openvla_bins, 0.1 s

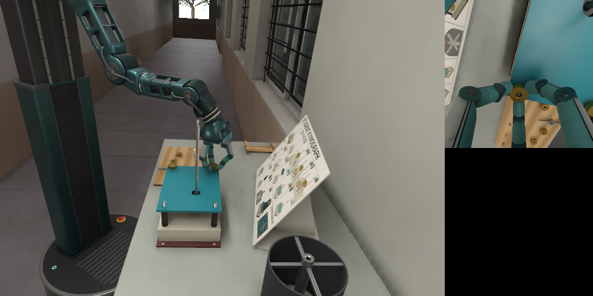R -28 54 913, -6 89 45, -98 -15 16, 22, tips 0 -19 152, 17 10 153, -17 10 153. Base. Camera 586, 6 -90 -44

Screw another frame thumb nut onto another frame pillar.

128 128 128 129 116 123 41 128 128 128 128 128 128 128 128 128 128 128 128
